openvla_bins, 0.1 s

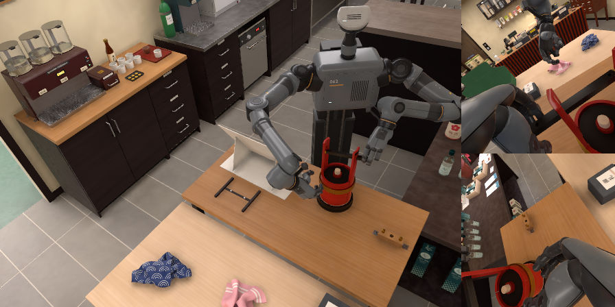R 329 104 1382, 52 -33 79, 46 88 7, 43, tips 17 17 123, 26 76 125, 6 77 125, -13 40 67. L 557 16 1430, 2 72 69, 54 -59 60, 32, tips 17 -22 123, 26 -71 124, 6 -71 125, -13 -40 67. Base. Camera 1361, -12 -72 -68

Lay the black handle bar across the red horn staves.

128 128 128 128 128 128 114 128 128 128 128 128 128 128 128 128 128 128 128 127 127 127 126 127 124 85 128 128 128 128 128 128 128 128 128 128 128 128 128 128 128
